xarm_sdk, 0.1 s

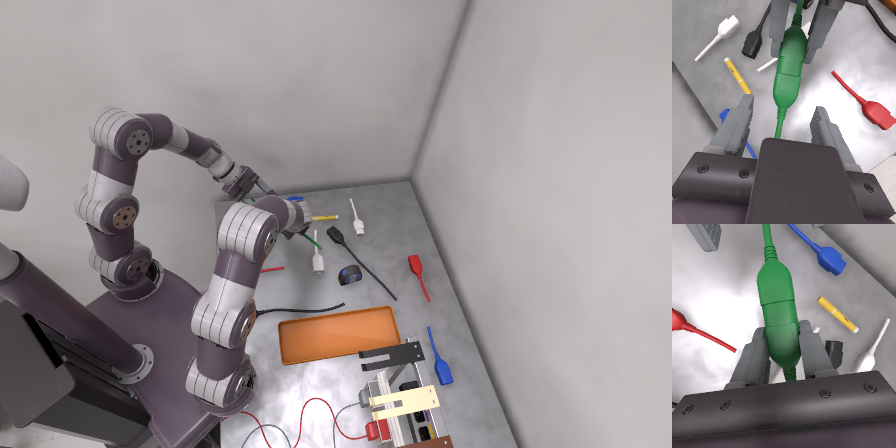R 471 50 961, 24 42 -87, 94 11 31, 34. L 451 143 998, 31 -55 -77, -95 -11 -31, 66. Base. Camera 48 -457 1905, 46 36 -82, 68 -73 6
right.set_servo_cartesian([471.4, 49.9, 961.0, 160.2, -22.0, 104.0])
right.set_gripper_position(309)
left.set_servo_cartesian([450.9, 143.4, 998.1, -158.3, -33.6, -96.0])
left.set_gripper_position(596)
base.move(0.0, 0.0, 0.0)

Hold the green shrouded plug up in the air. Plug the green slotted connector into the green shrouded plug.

right.set_servo_cartesian([464.7, 33.5, 965.9, 160.0, -18.4, 109.3])
right.set_gripper_position(220)
left.set_servo_cartesian([449.9, 144.2, 999.8, -159.1, -33.6, -95.7])
base.move(0.2, 0.0, 0.0)
